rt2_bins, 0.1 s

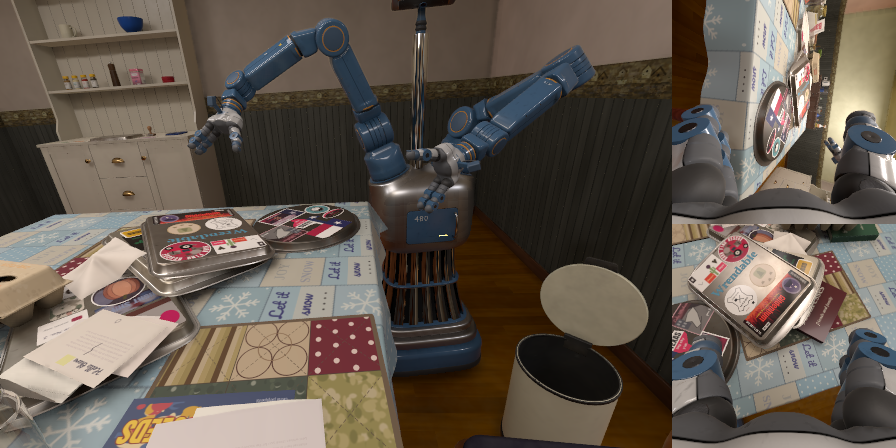R 249 -669 978, 64 -31 -70, -43 -90 1, 115, tips 0 -72 115, 15 71 118, -15 71 117. L 468 -145 889, 33 -88 -34, 12 -32 94, 115, tips 0 72 116, 15 -71 118, -15 -71 118. Camera 1192 -394 1092, -92 5 -38, 8 99 -6

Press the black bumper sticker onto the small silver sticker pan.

1 128 128 128 128 128 128 0 128 128 128 128 128 128 128 128 128 128 128 128 128 128 128 0 128 128 128 128 128 128 128 128 128
